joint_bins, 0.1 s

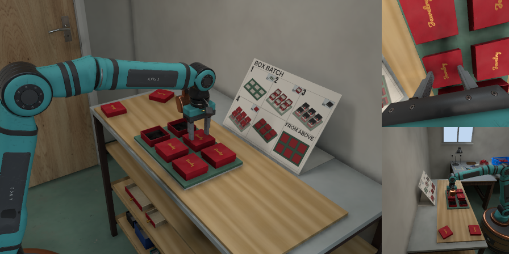R joints -12 14 90 0 76 -92, 776 152 73, -1 0 -100, -97 -24 1, 58. Camera 348 -932 780, 30 81 -50, 94 -34 0

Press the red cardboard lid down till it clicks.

128 128 128 128 128 128 134
